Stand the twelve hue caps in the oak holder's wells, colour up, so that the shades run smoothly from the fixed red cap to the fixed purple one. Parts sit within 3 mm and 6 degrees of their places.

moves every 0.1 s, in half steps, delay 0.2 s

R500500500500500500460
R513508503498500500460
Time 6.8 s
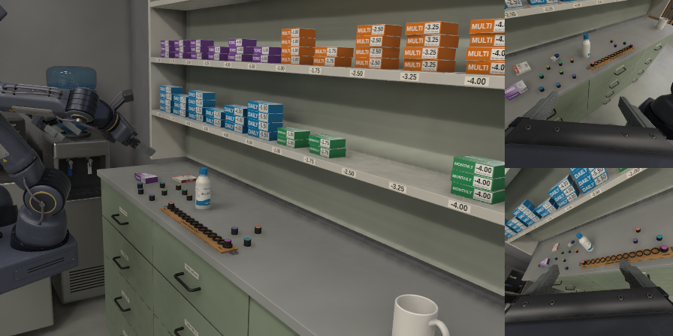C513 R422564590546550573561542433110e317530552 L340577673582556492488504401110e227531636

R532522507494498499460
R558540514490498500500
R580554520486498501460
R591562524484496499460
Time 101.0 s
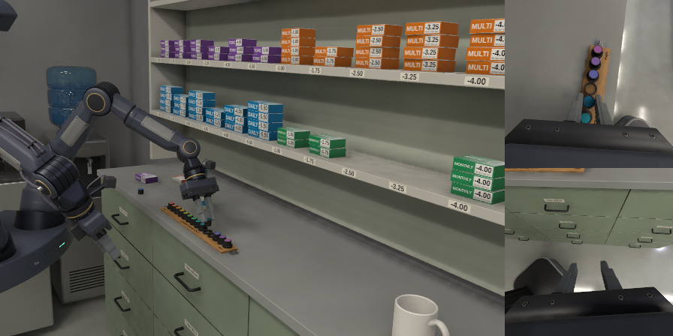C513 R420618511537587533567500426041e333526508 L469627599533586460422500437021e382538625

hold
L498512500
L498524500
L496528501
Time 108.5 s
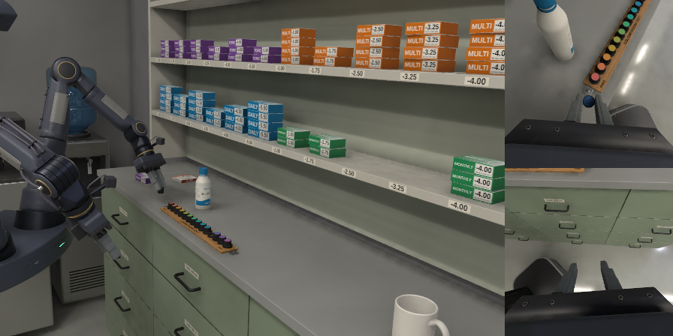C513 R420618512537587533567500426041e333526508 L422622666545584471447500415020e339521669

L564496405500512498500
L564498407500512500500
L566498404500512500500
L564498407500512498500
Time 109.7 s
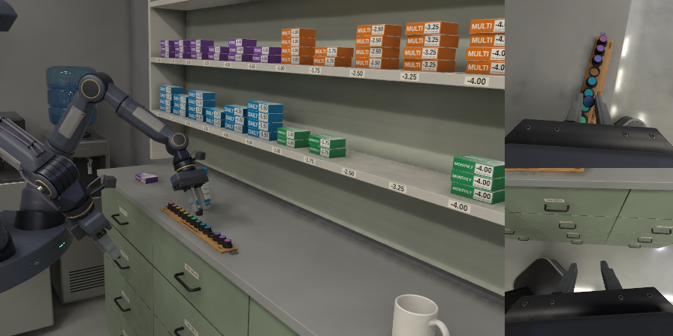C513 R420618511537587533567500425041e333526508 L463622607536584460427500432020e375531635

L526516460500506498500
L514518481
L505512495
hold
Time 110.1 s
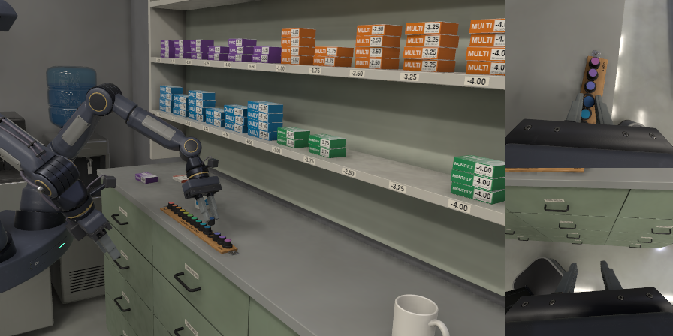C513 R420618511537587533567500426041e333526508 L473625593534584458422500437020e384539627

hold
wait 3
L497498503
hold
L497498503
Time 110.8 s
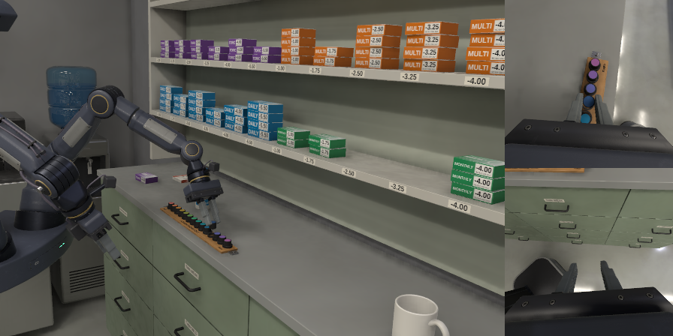C513 R420618511537587533567500426041e333526508 L474627592534584458422500437020e385540626

hold
hold
L498512502
L498524502
L498528500
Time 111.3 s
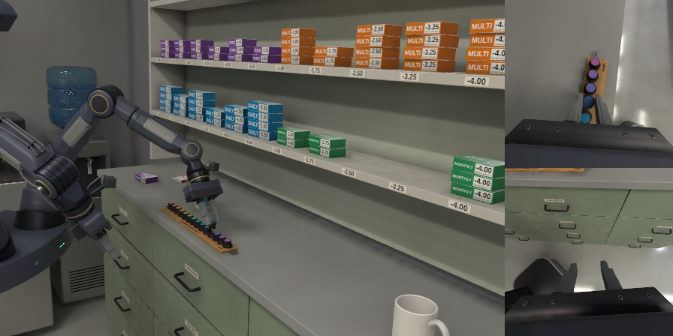C513 R420618511537587533567500426041e333526508 L473627592534584458422500437020e385540627

L498522500500500500521
L498516502
L498512502
hold
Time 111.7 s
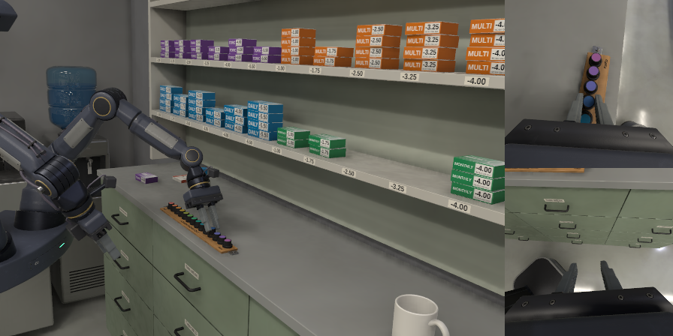C513 R420618511537587533567500426041e333526508 L473632592534584458422500437021e386542627

hold
hold
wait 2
L495476497500502500500
L490454490500502500540
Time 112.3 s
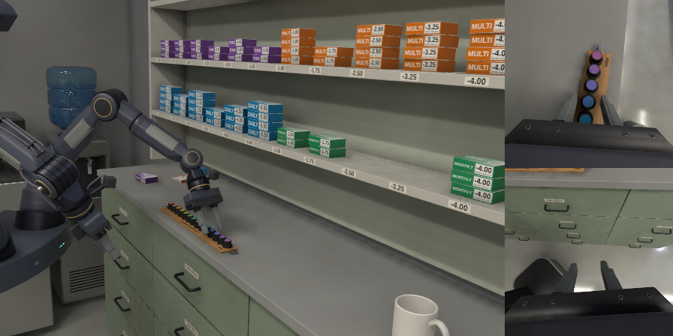C513 R420618511537587533567500426041e333526508 L473633592534584458422500437041e387542627

L475436469500504500540
L461436449502508502540
L451442433505510503540
L446452428505508503540
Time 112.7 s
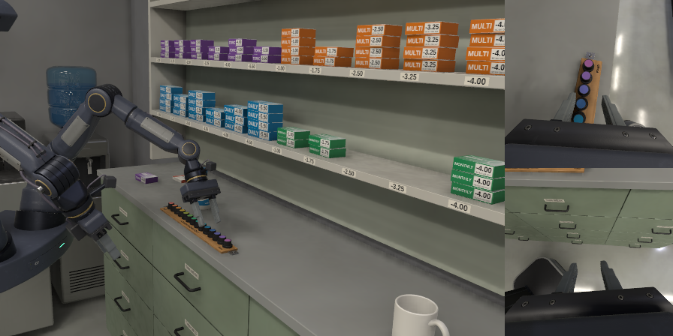C513 R420618512537587533567500426041e333526508 L470624588533584457421500439054e383539626

L452464437503508503534
L461472449502506502500
L472480463502504502500
L478484472500504502500
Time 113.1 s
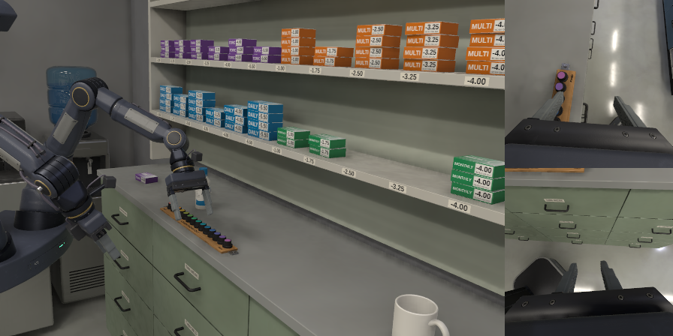C513 R420618511537587533567500426041e333526508 L460615574528586458417500444098e375534619

L487490486
hold
hold
hold
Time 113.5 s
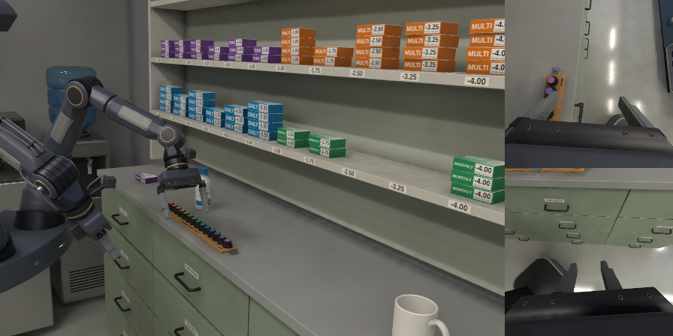C513 R420618511537587533567500426041e333526508 L457613569527587458416500446109e371533617

hold
hold
hold
hold
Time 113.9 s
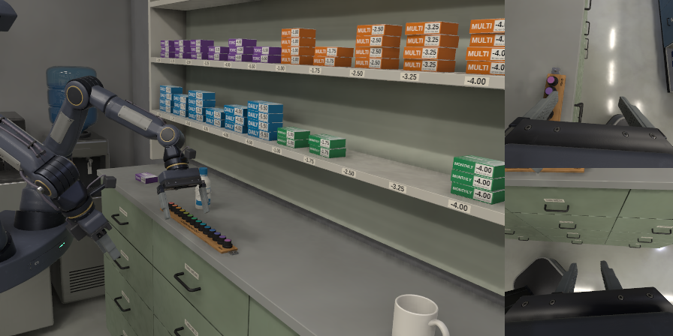C513 R420618511537587533567500426041e333526508 L457613569527587458416499446109e371533617

hold
hold
hold
hold
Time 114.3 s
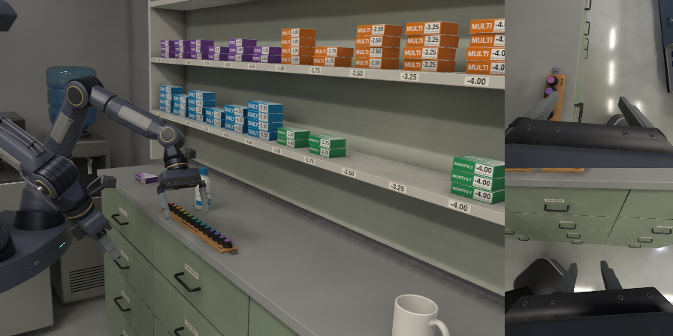C513 R420618511537587533567500426041e333526508 L457613569527586458416499446109e371533617

done
